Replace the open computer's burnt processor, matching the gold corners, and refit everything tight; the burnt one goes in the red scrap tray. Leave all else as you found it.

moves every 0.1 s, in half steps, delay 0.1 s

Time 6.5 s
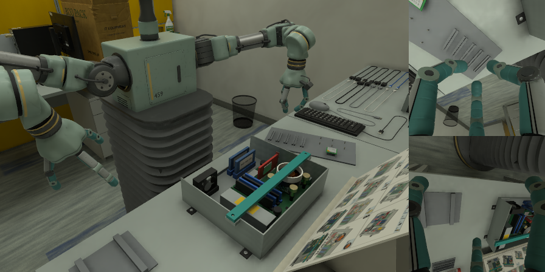C531 R435593375517592535587469538142t500418647i571541647m429541647e362527385 L581604478500600500428500430033t500525646i521487646m479487646e585551548

R511496570570522482500e474598485
R518490568573518481500e483608481
R525482563575510482500e494612475
R533476556573502481500e506622468
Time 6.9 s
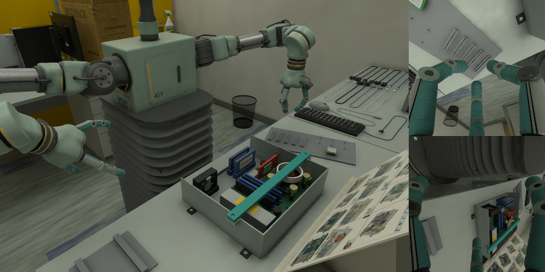C531 R437592388535565568586449505142t500418647i571541647m429541647e357542384 L581604478500600500428500430033t500525646i521487646m479487646e585552548

R539474547569492480500
R546470539565484480500e544622454 Le499500497
R551472533559478479500e563616450
R561478525546472478500e586606444
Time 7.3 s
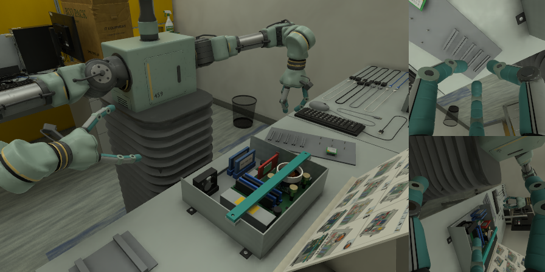C531 R444587397536527589580442485142t500418647i571541647m429541647e360562378 L581604478500600500428500430033t500525646i521487646m479487646e585551548

R579500515525468470500e606594440
R599526507501470461500e627578438
R619548501479472450500e641560441
R632560501462474444500e652542446
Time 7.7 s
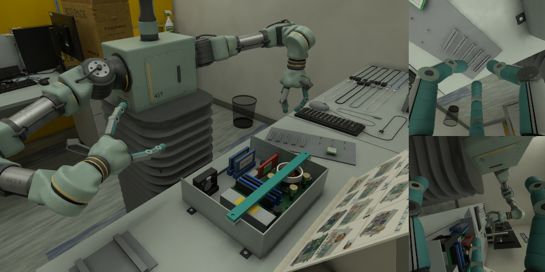C531 R458587399522509597570429491142t500418647i571541647m429541647e376579368 L581604478500600500428500430033t500525646i521487646m479487646e585551548

R640562504452472442500e660520452
R642558508448468442500e665500461
R643550510446464446500e669480470
R641542511443462447500e667462480
